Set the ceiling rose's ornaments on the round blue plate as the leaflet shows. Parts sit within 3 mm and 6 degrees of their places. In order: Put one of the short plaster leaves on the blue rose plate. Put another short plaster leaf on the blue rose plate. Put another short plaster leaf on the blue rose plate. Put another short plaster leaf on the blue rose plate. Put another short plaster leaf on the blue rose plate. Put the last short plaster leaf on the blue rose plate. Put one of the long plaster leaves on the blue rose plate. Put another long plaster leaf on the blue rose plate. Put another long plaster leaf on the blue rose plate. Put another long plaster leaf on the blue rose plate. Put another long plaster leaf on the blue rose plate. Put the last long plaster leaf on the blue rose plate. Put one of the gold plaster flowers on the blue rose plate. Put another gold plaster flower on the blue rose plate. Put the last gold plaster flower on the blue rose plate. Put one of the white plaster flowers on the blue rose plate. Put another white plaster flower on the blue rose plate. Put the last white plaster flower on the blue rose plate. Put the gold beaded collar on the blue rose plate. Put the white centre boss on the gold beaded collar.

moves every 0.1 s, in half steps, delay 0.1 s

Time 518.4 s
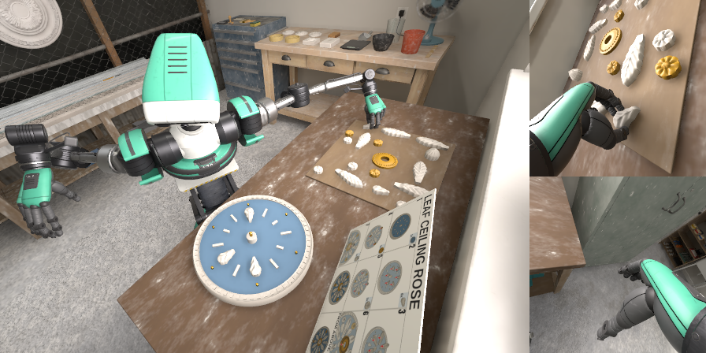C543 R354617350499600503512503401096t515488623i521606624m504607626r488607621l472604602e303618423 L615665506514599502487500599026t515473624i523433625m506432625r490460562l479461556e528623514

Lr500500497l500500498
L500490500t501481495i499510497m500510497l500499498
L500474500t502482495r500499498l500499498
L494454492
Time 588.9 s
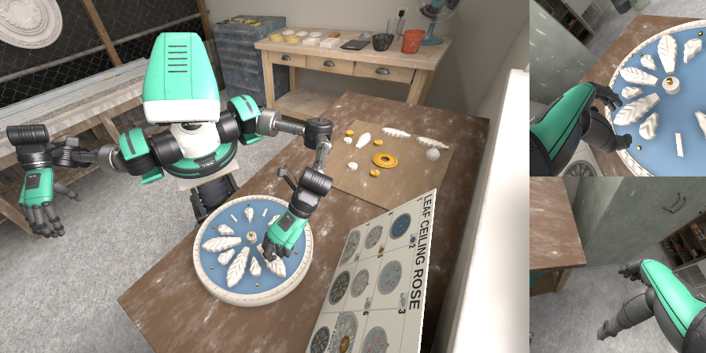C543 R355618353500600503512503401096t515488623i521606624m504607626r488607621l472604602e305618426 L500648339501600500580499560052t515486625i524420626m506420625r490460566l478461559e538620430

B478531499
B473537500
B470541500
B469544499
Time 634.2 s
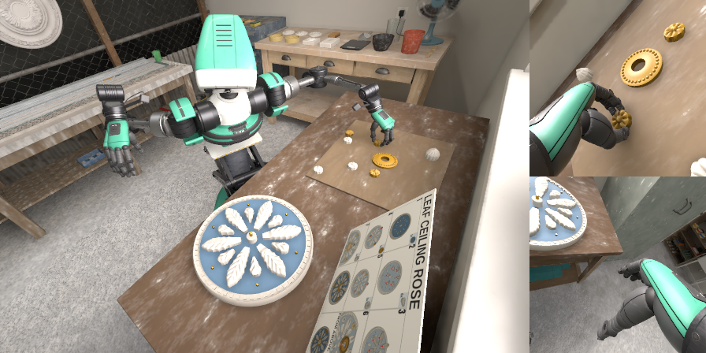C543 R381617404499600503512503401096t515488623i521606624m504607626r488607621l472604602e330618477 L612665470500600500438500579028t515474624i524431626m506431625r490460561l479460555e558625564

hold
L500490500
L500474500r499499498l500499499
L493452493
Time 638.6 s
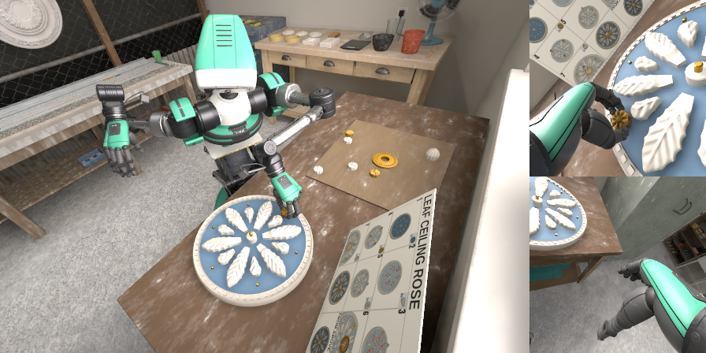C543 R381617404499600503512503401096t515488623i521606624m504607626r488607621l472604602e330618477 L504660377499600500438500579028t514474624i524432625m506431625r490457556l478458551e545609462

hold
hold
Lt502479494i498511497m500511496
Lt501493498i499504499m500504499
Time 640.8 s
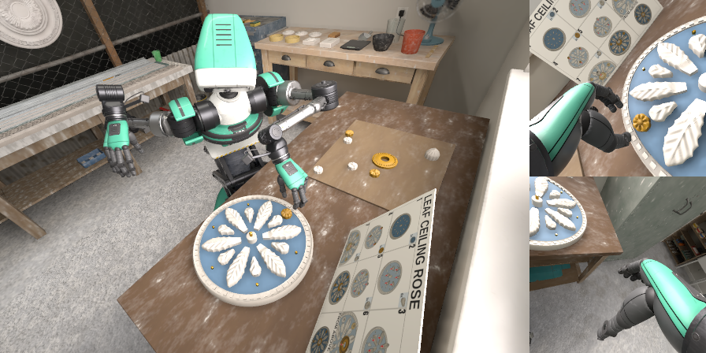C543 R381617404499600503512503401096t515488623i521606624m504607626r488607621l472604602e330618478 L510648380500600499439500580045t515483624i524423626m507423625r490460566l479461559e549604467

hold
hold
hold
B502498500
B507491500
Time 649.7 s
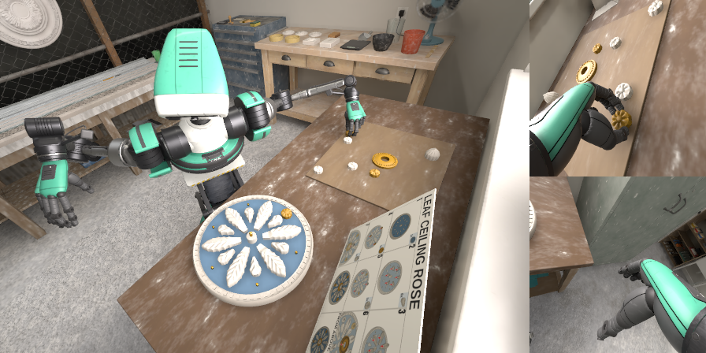C543 R360617358499600503511503401096t515488623i521606624m504607626r488607621l472604602e309618431 L586665494501600500490500599028t515473624i523431625m506430625r490460562l479461556e509639536

Lr500500497l500500498
L500498500l500500498
L500482500r500499497l500499498
L501464497
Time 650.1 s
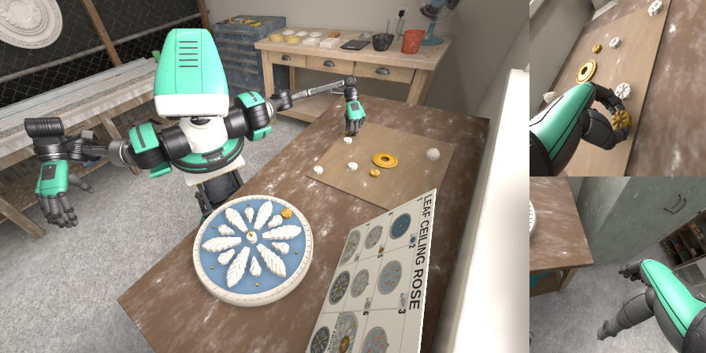C543 R360617358499600503511503401096t515488623i521606624m504607626r488607621l472604602e309618431 L586665494501600500490500599028t515474624i525432625m506431625r490460559l479460554e509639536

L502444482
L504432459500502500500r499499499l500499498e533484488
L504442427500504500500
L506462405500506500500
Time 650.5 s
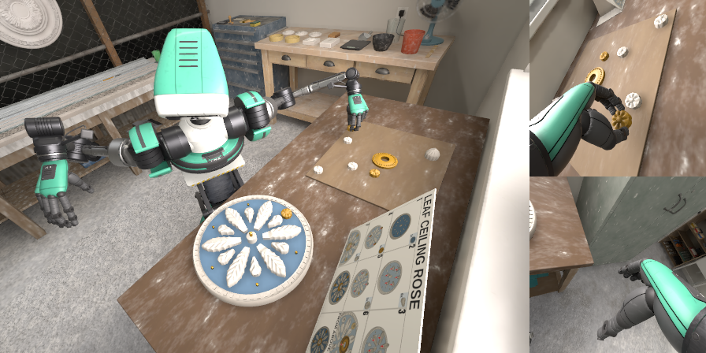C543 R360617358499600502511503401096t515488623i521606624m504607626r488607621l472604602e309618431 L587654490501600500490500600028t515474624i525432625m506431625r490459557l479459552e513636535

L500482392500506500500r500498499
L493494389500506500500
L484500390500506500500e537494475
L478500392498506501500
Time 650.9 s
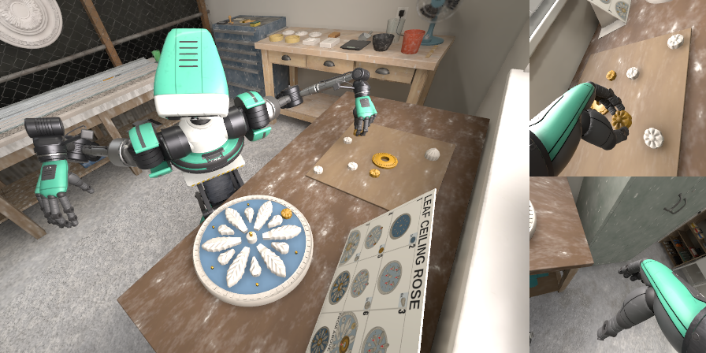C543 R360617358499600503511503401096t515488623i521606624m504607626r488607621l472604602e309618431 L587649468501600500495500600028t515474624i525432625m506431625r490457556l478458551e522632530

L473500393497506499500
L467500394499506498500
L460502397500506500500
L455500398500508500500
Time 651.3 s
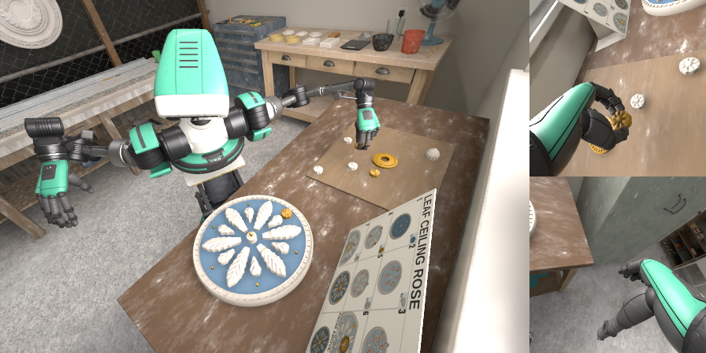C543 R360617358499600503511503401096t515488623i521606624m504607626r488607621l472604602e310618431 L580649442501600501500499600028t515474624i525432625m506431625r490457556l478459551e532628523

L450500401497508499500
L447502403497506499500
L442500407498506501500
L437500410500506500500
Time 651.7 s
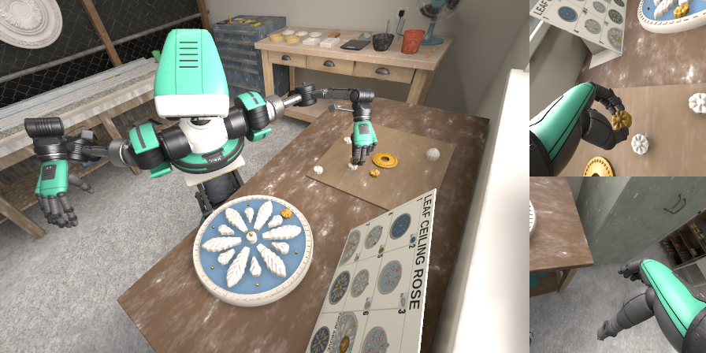C543 R360617358499600503511503401096t515488623i521606624m504607626r488607621l472604602e310618431 L571649423501600500505500600028t515474624i525432625m506431625r490457556l478459551e538625517

L432500413499506498500
L429500415497506499500
L425500418498506501500
L420500421500506500500
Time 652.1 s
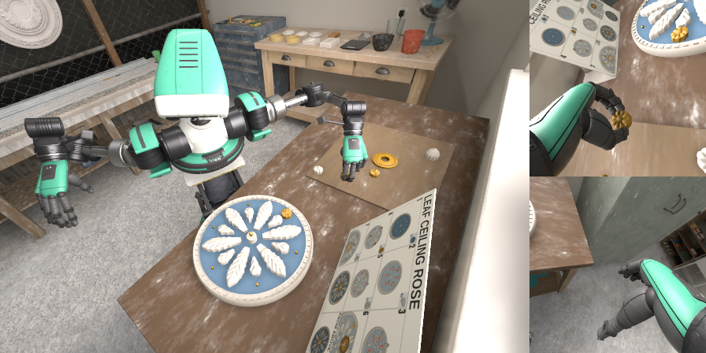C543 R360617358499600503511503401096t515488623i521606624m504607626r488607621l472604602e310618431 L555649402501600500510500599028t515474624i525432625m506431625r490457556l478459551e547620503

L416500426499506498500
L414498430497506499500e523482434
L412500434498506501500e522476432
L410498438498506501500e514474428
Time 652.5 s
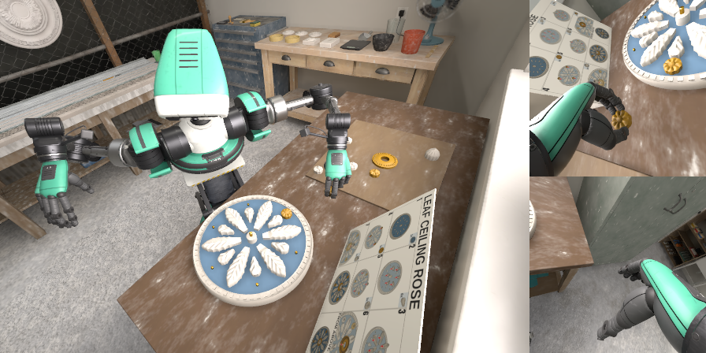C543 R360617358499600503511503401096t515488623i521606624m504607626r488607621l472604602e309618431 L539649387501600501514499599028t515474624i525432625m506431625r490457556l478459551e551618493

L406500443500506500500e512478425
L403500445500508500500e507478421
L400500452498508501500e500480418
L398498456497506499500e496476423
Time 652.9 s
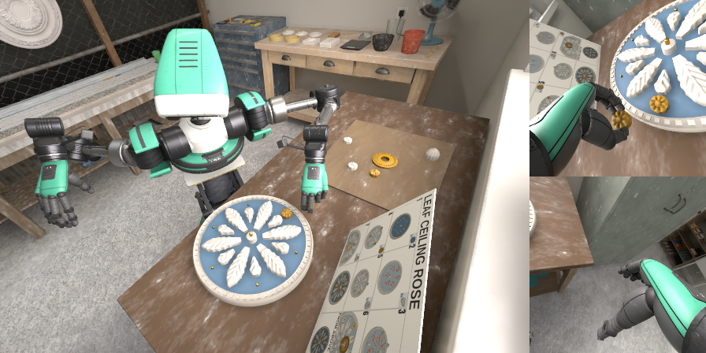C543 R360617358499600503511503401096t515488623i521606624m504607626r488607621l472604602e309618431 L516649373501600501520499598028t515474624i525432625m506431625r490457556l478459551e553611471

L395500462497506499500
L394500468498508501500
L393500473500508500500
L392500479500508500500e474478419
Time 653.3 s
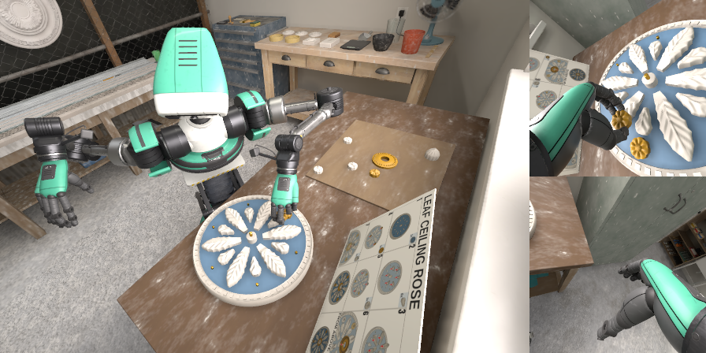C543 R360617358499600503511503401096t515488623i521606624m504607626r488607621l472604602e309617431 L497649366501600500524499597028t515474624i525432625m506431625r490457556l478459551e551608458

L389498486498508501500e470472426
L389500493498508501500e464474428
L389494503498508501500
L390502512500508500500
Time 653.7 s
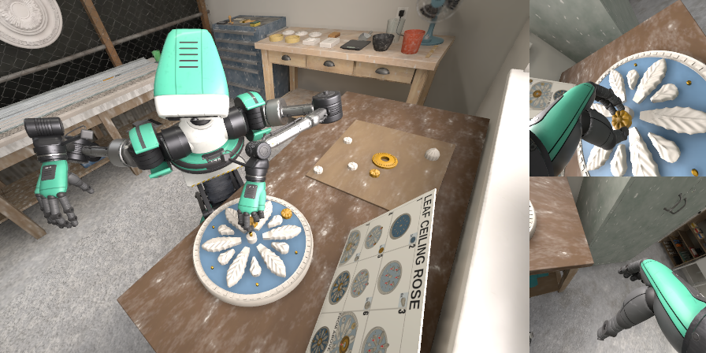C543 R360617357499600502511503401096t515488623i521606624m504607626r488607621l472604602e309617431 L473649362501600500530500595028t515474624i525432625m506431625r490457556l478459551e545602441

L394502518500508500500
L400504524498508501500
L419514526499506503500e459488457
L442524522501506502500
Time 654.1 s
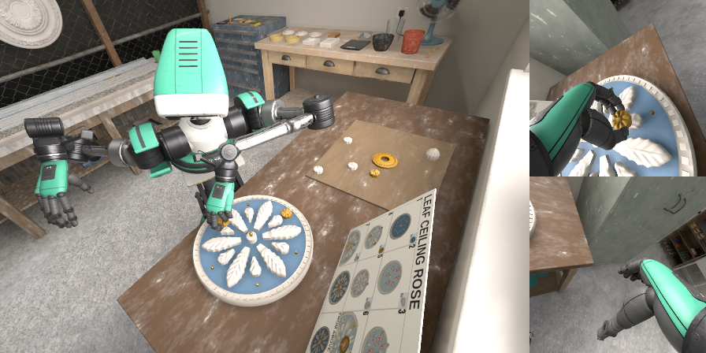C543 R360617358499600503511503401096t515488623i521606624m504607626r488607621l472604602e309617431 L450650365502600500536499593028t515474624i525432625m506431625r490457556l478459551e535599427

L467528515
L486526507
L495516503498500501500
hold
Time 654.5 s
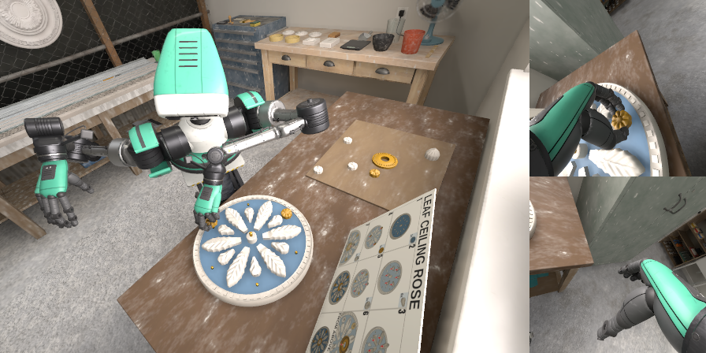C543 R360617358499600503511503401096t515488623i521606624m504607626r488607621l472604602e309617431 L441656369501600501538499593028t515474624i525432625m506431625r490457556l478459551e530599422

Lt504475492i497514496m500513495
hold
L500500500
L500508500500498500500
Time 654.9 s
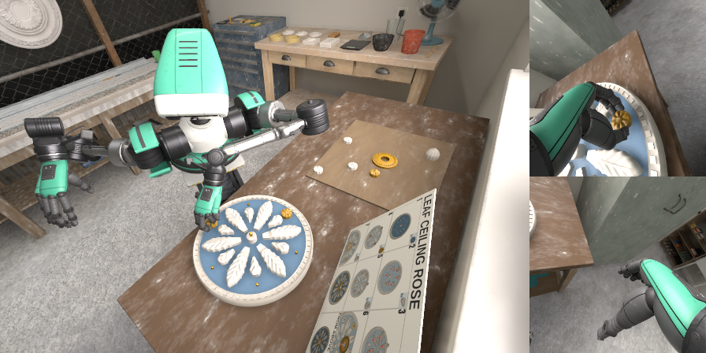C543 R360617358499600503511503401096t515488623i521606624m504607626r488607621l472604602e309617431 L441657369501600500538500593028t516474624i524432625m506431625r490457556l478459551e530600421

L498516501500496500500
L498518501
L498516501
L500514500
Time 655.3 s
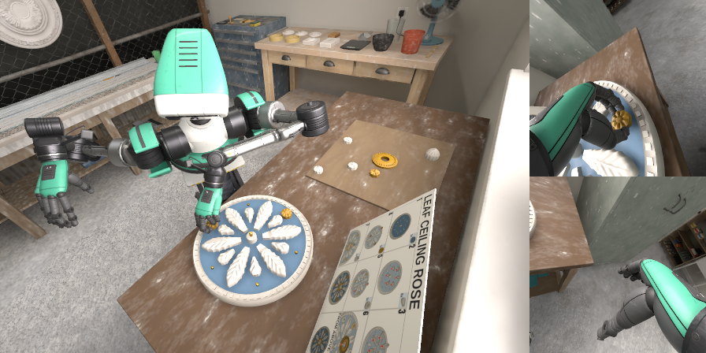C543 R360617358499600503511503401096t515488623i521606624m504607626r488607621l472604602e309618431 L441660369501600500536500593028t516474624i524432625m506431625r490457556l478459551e530601420

L500512500
hold
Lt502474491
hold
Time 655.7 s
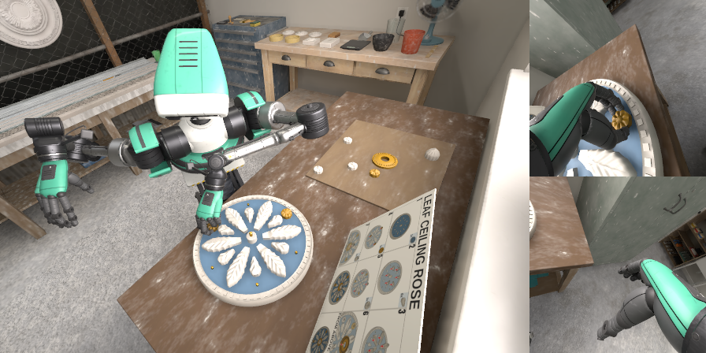C543 R360617358499600503511503401096t515488623i521606624m504607626r488607621l472604602e309617431 L441661369501600500536500593028t516474624i524432625m506431625r490457556l478459551e530602420

hold
L500502500500504500500
L500502500500508500500
L501500502500508500500
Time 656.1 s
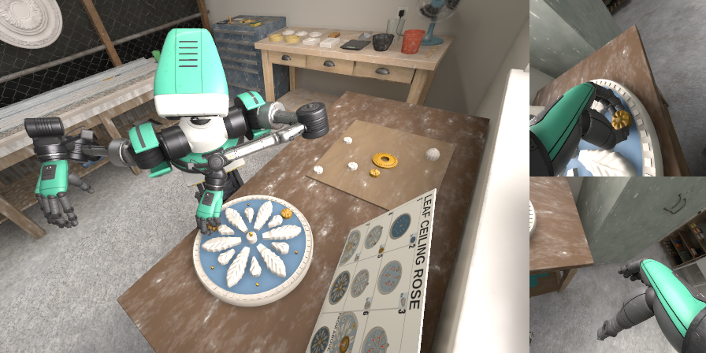C543 R360617358499600503511503401096t515488623i521606624m504607626r488607621l472604602e309617431 L441662369501600500537500593028t515474624i524432625m506431625r490457556l478459551e530602420

hold
Lt501475491
L500502500t501481494i498511497m500510496
Lt500493499i499504499m500503499
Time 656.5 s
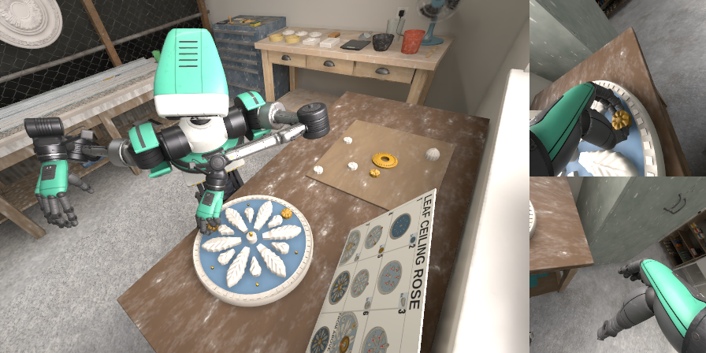C543 R360617358499600503511503401096t515488623i521606624m504607626r488607621l472604602e309618431 L441662369500600500541500591028t515474624i524432625m506431625r490457556l478459551e531603421

Lt501500500i500499500m500499500
Lt501501500i500499500m500499500
Lt501501500i500498500m500498500
Lt500502500i500498500m500498500
Lt500506500i500494500m500494500r500501501l500501501
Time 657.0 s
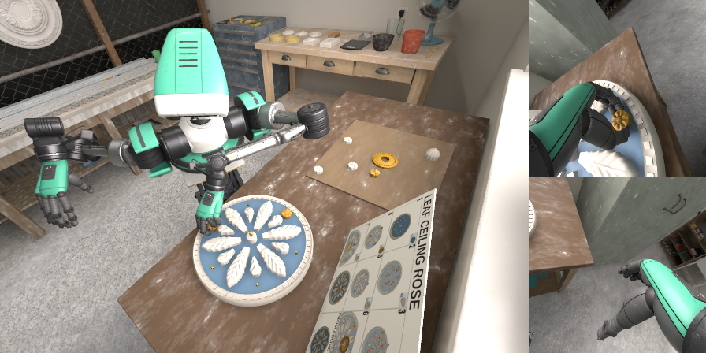C543 R360617358499600503511503401096t515488623i521606624m504607626r488607621l472604602e309618431 L441662369500600500541500591032t515476624i524430625m506429625r490457556l478459551e531603421

Lt500506500i500494500r500501502
Li500497500m500497500r500502506l500501504
Lr500501504
L500496500r500501507l501501506
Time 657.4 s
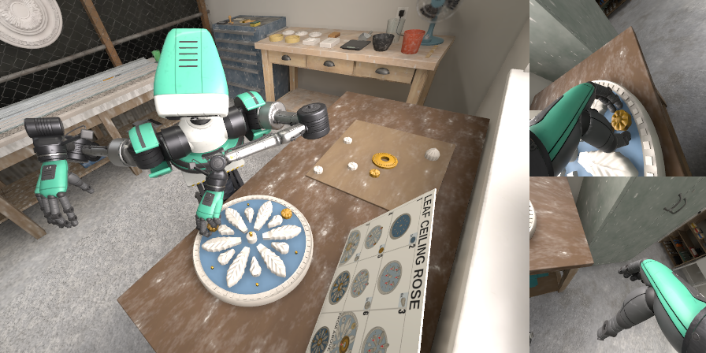C543 R360617358499600503511503401096t515488623i521606624m504607626r488607621l472604602e309618431 L441662369501600500541500591044t515482624i524424625m506423625r490459560l478460553e531603421

L498482501
L503464501t500501500i500499500m500499500r500501503l501501504e501478509
L523448499r500500501e511474524
L548442496501502497500r500500501
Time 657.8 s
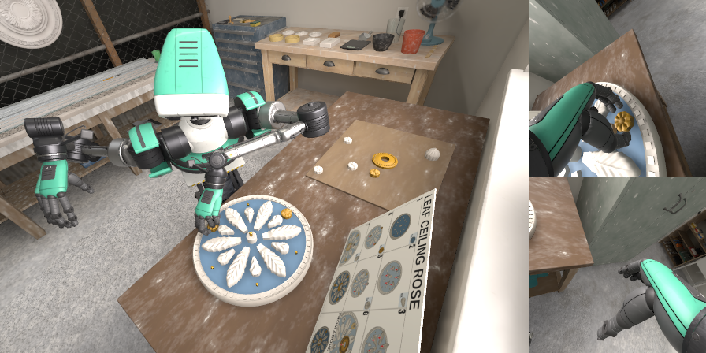C543 R360617358499600503511503401096t515488623i521606624m504607626r488607621l472604602e309618431 L441658369501600500540500591044t515483624i524424625m506423625r490460565l479461559e531601422

L579456495501504497500
L600480495501504497500
L609494497499504498500e558522579
L611498500498504497500e551520584
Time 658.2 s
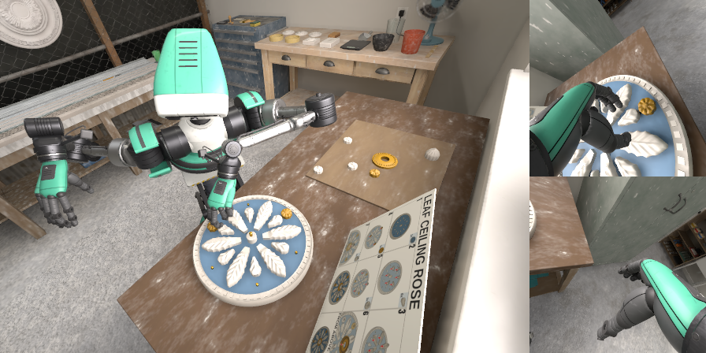C543 R360617358500600503511503401096t515488623i521606624m504607626r488607621l472604602e309618431 L457649368502600499542500591046t515483624i524423625m506422625r490460566l479461560e540600433

L610500506499504496500
L609500508501504497500
L609500511501504497500
L609500516499504496500
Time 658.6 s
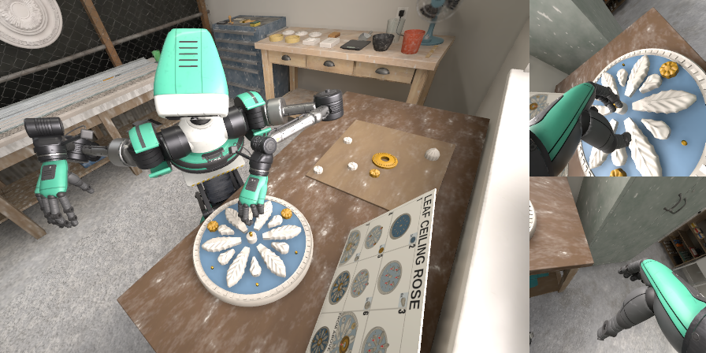C543 R360617358500600503511503401096t515488623i521606624m504607626r488607621l472604602e309618431 L480649369504600498545500589046t515483624i524423625m506422625r490460566l479461560e550606451

L609500518e515518576
L608498521499504498500e510516575
L606498525499504498500e506518573
L607500529499504496500
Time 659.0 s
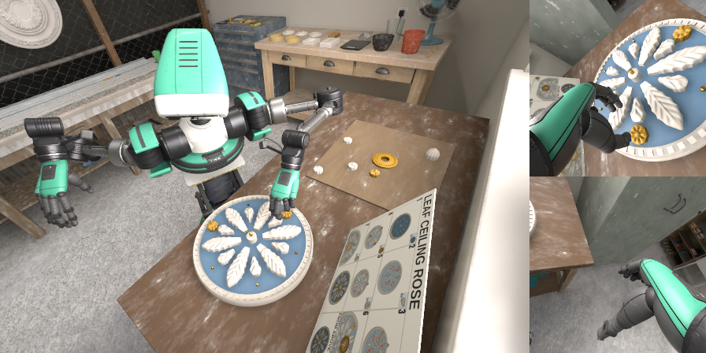C543 R360617358500600503511503401096t515488623i521606624m504607626r488607621l472604602e309618431 L507649373505600497548500588046t515483624i524423625m506422625r490460566l479461560e553612472

L606500532
L604500536501504497500
L603500539501504497500
L602500540499504498500
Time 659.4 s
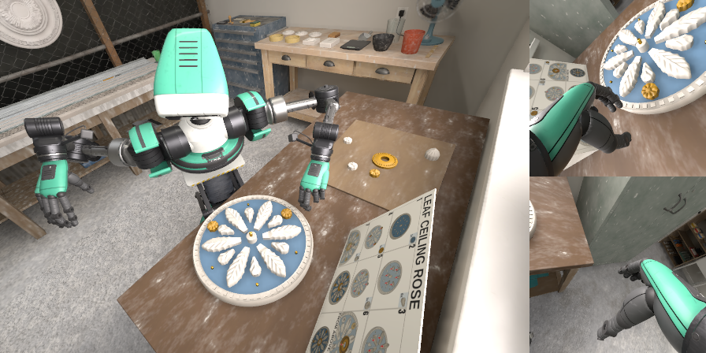C543 R360617358499600503511503401096t515488623i521606624m504607626r488607621l472604602e309618431 L529649381507600496550500587046t515483624i524423625m506422625r490460566l479461560e552616485

L601500546499504498500
L598498549499504496500
L595500552
L595500555501502497500
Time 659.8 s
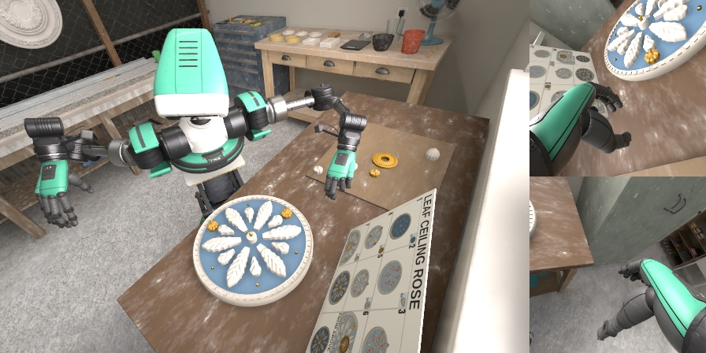C543 R360617358499600503511503401096t515488623i521606624m504607626r488607621l472604602e309618431 L551649391509599495552500585046t515483624i524423625m506422625r490460566l479461560e550618494

L593500560499504498500
L592498561499504498500
L588498563501502497500
L586500567501504497500
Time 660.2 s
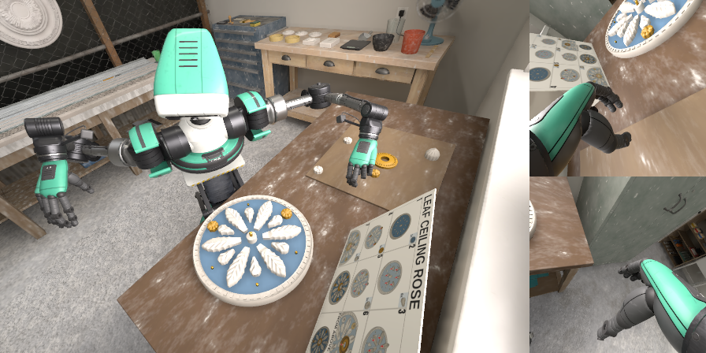C543 R360617358499600503511503401096t515488623i521606624m504607626r488607621l472604602e309618431 L571649404510599493554500584046t515483624i524423625m506422625r490460566l479461560e548619499

L581504571
L575510568499502498500
L558522555499502496500
L540530538501502497500
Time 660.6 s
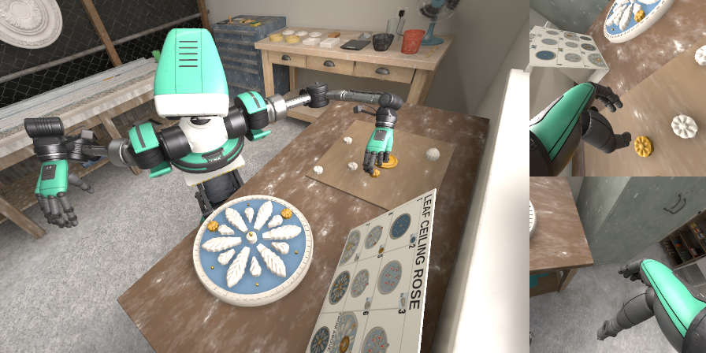C543 R360617358499600503511503401096t515488623i521606624m504607626r488607621l472604602e309618431 L588651418511599492556500583046t515483624i524423625m506422625r490460566l479461560e547619502

L522532522
L509526510
L503516505
hold
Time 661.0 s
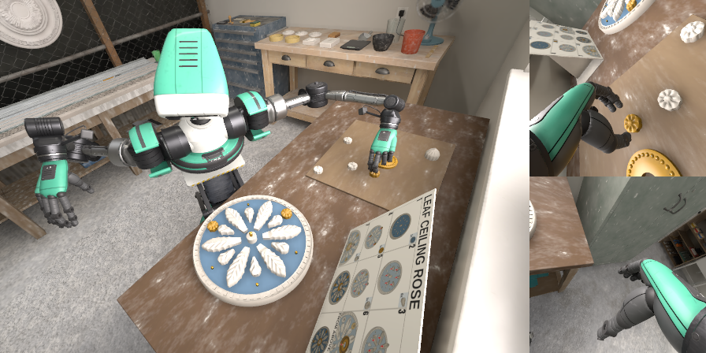C543 R360617358499600503511503401096t515488623i521606624m504607626r488607621l472604602e309618431 L592656423512599492557500582046t515483624i524423625m506422625r490460566l479461560e547620503

hold
hold
L500512500
L499524498
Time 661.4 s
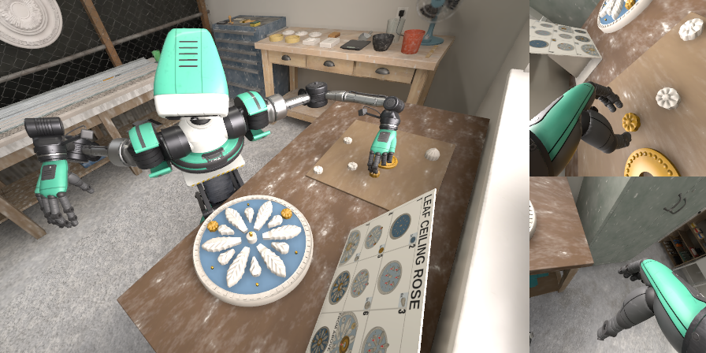C543 R360617358499600503511503401096t515488623i521606624m504607626r488607621l472604602e309617431 L592657423512599492557500582046t515483624i524423625m506422625r490460566l479461560e547620503

L499528498
L500526500
L500520500497498499500
L500514500
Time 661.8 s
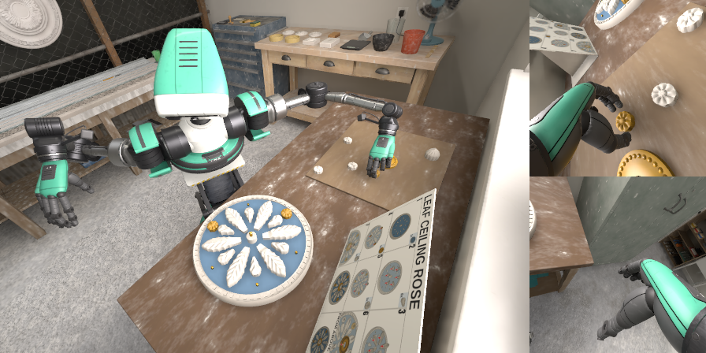C543 R360617358499600503511503401096t515488623i521606624m504607626r488607621l472604602e309618431 L592663422512599492557500582046t515483624i524423625m506422625r490460566l479461560e546620504

L500508500500500500500
hold
L500500500
Lt500497500i500502500m500502500
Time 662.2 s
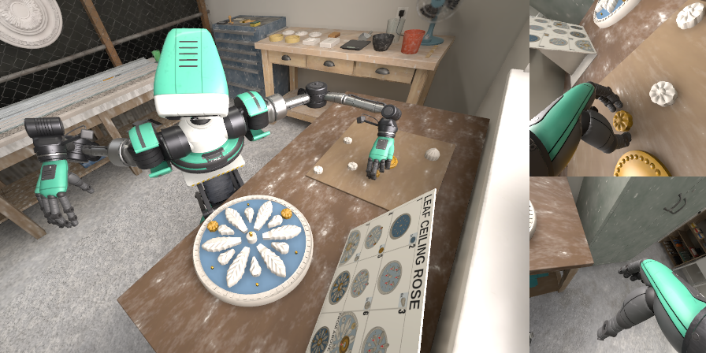C543 R360617358499600503511503401096t515488623i521606624m504607626r488607621l472604602e309617431 L592665422512599492556500583046t515483624i524423625m506422625r490460566l479461560e546620504

Lt500492500i500508500m500508500
Lt500488500i500511500m500511500
Lt500493500i500507500
Lt500494499i500501500m500501499r500500499l500500499
Lt501483495i499506498m500505497r500500497l500500498
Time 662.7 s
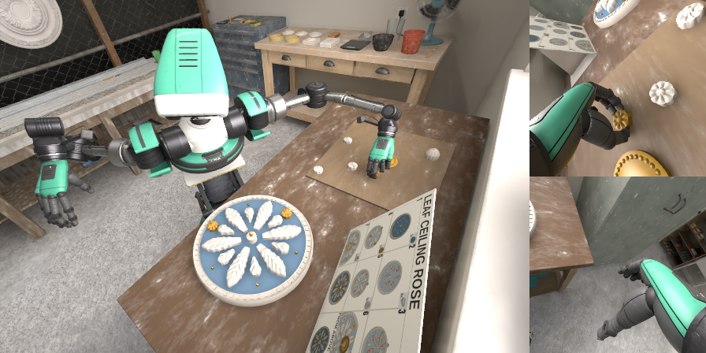C543 R360617358499600503511503401096t515488623i521606624m504607626r488607621l472604602e309617431 L592665422512599492556500583031t515477625i524431625m506431626r490460566l479461560e546620504

Lt503473491i498511496m500510495l501500497
Lt503476492i498512497m500512496r500500497
Lt503475492i498515496m500514495r500500497l501499497
Lr500500497
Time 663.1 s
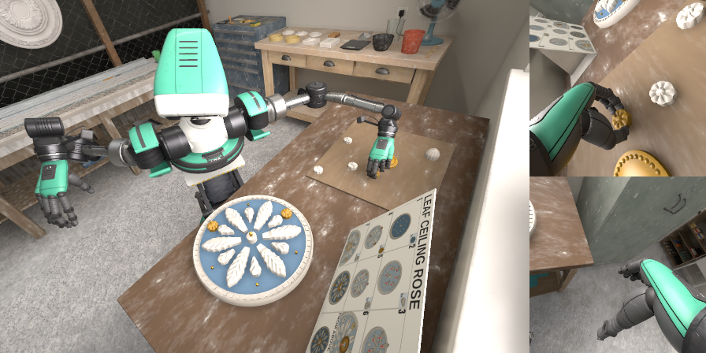C543 R360617358499600503511503401096t515488623i521606624m504607626r488607621l472604602e309618431 L592665422512599492556500583029t516473624i523430625m506430625r490460563l479461557e546620504

Lt502475492r500500497l500500498
Lm499513496r500500497l500500498
hold
L500496500
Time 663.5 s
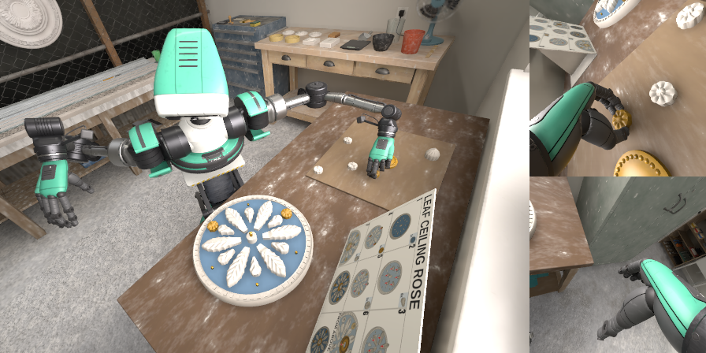C543 R360617358499600503511503401096t515488623i521606624m504607626r488607621l472604602e309617431 L592665422512599492556500583028t515474624i523431625m506430624r490460559l479461554e546620504

L500482500r500499498l500499498
L499464498
L487444487500502500500
L470432474500506500500r499499499l500499499
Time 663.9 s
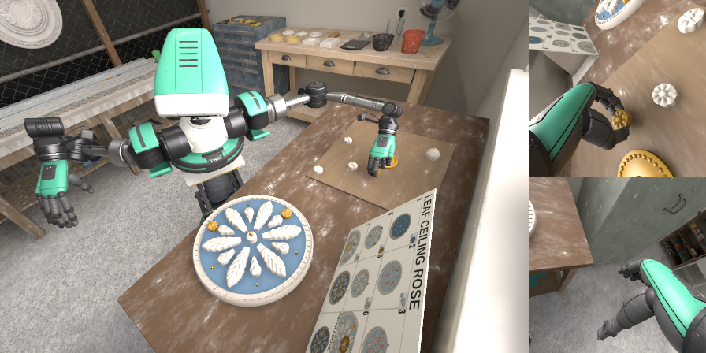C543 R360617358499600503511503401096t515488623i521606624m504607626r488607621l472604602e309618431 L592661422512599492556500583028t515474624i523431625m505431625r490459557l479460552e546620504

L450442454500510500500
L431464438500514500500
L423484429500518500500r500498499
L419496427500518500500
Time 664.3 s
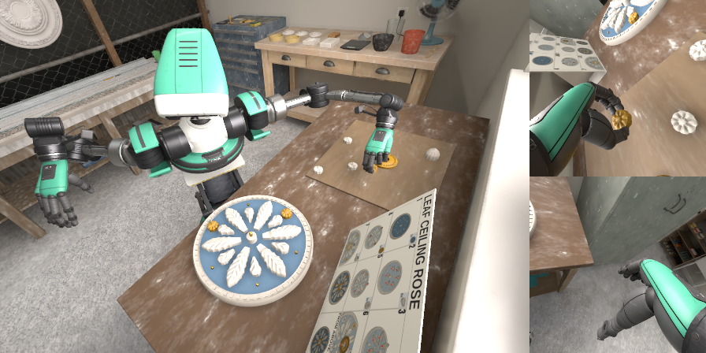C543 R360617358499600503511503401096t515488623i521606624m504607626r488607621l472604602e309617431 L582650413512599491562500579028t515474624i523431625m505431625r490458556l478459551e548619500

L419500427500518500500
L419500427500518500500
L419500427500516500500
L419500427498516501500e514492445
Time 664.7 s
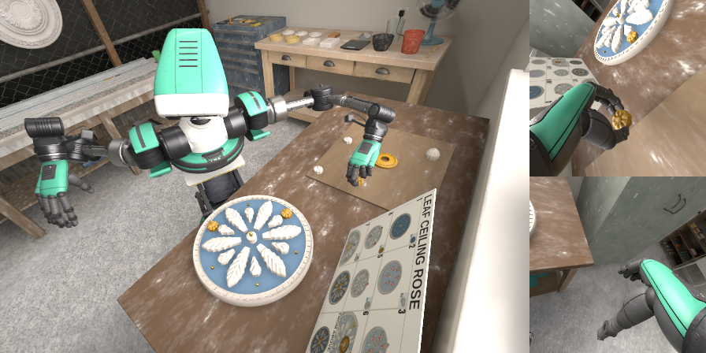C543 R360617358499600503511503401096t515488623i521606624m504607626r488607621l472604602e309617431 L563649395511599490573499568028t515474624i523431625m505431625r490457556l478459551e552619489

L419498427498518501500
L420498428498518501500
L420500428500516500500
L419500427500516500500
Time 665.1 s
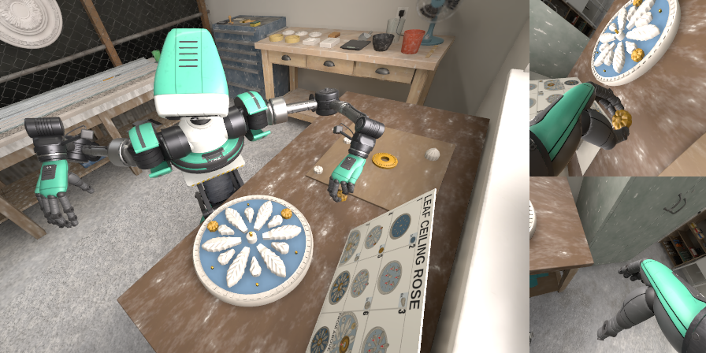C543 R360617358499600503511503401096t515488623i521606624m504607626r488607621l472604602e309618431 L548649381509599489580499560028t515474624i523431625m505431625r490457556l478459551e554618478

L419500427498518501500e497492420
L419500427498518501500e491490419
L419498427497516499500e486492415
L418500428500516500500e480496412
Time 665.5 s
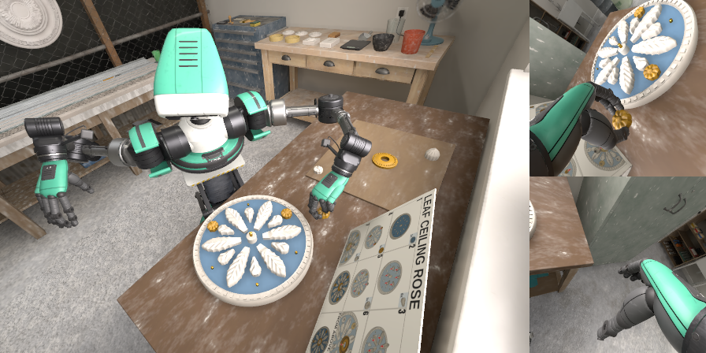C543 R360617358499600502511503401096t515488623i521606624m504607626r488607621l472604602e309617431 L528649363508599488588499547028t515474624i523431625m505431625r490457556l478459551e552616456

L420498428500518500500e474496414
L419498427497518499500e466494414
L419500427497518499500e458496413
L419498427498518501500e449496409
